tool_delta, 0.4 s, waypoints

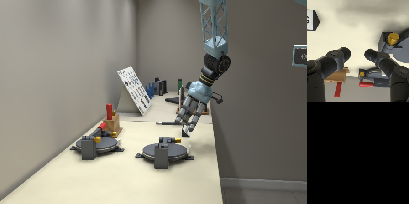R 137 331 1479, -44 89 13, -16 6 -98, 25, tips 0 -25 175, 30 122 159, 0 23 178, -30 122 159. Camera 1345, 0 17 99, 100 0 0

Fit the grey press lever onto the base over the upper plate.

R485384499547533490503t500499500i500503497m500502500r500503497
